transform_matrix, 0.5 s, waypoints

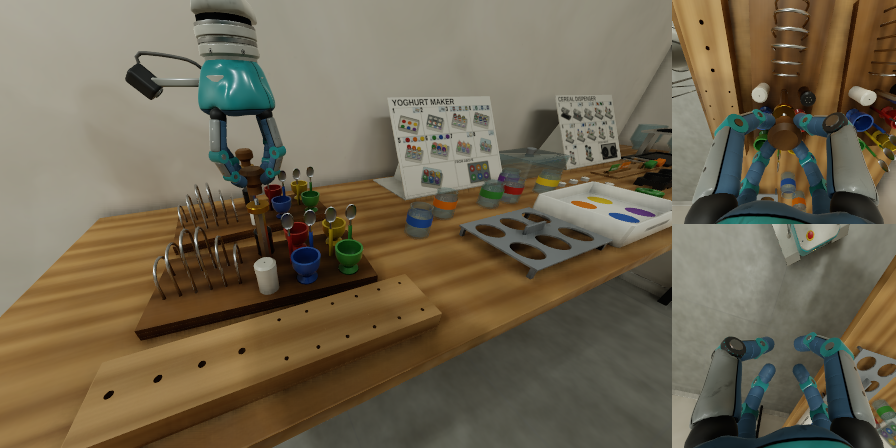R 387 -309 191, 1 -1 -100, 94 35 1, 34, tips 0 -23 123, 24 0 123, 0 24 123, -23 0 123. L 393 266 185, 0 0 -100, -3 100 0, 30, tips 0 23 122, 22 0 122, 0 -20 122, -22 0 122. Base. Head 24 30. Camera 159 37 283, 79 35 -50, 41 -91 0
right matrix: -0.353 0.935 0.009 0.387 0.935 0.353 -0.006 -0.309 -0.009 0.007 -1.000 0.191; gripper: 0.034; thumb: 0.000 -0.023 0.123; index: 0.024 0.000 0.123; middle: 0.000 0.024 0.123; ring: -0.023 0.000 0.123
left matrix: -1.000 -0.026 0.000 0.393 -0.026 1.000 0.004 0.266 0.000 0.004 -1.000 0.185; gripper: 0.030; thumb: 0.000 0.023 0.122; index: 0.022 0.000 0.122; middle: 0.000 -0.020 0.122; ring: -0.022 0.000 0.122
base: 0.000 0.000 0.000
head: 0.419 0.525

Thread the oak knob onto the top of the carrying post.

right matrix: -0.353 0.935 0.009 0.387 0.935 0.354 -0.006 -0.309 -0.009 0.007 -1.000 0.191; thumb: 0.000 -0.023 0.122; index: 0.023 0.000 0.123; middle: 0.000 0.023 0.123; ring: -0.024 0.000 0.123
left matrix: -1.000 -0.026 -0.005 0.392 -0.026 1.000 -0.006 0.266 0.005 -0.006 -1.000 0.175; gripper: 0.015; thumb: 0.000 0.012 0.118; index: 0.005 0.000 0.114; middle: 0.000 -0.003 0.114; ring: -0.004 0.000 0.114
head: 0.417 0.525
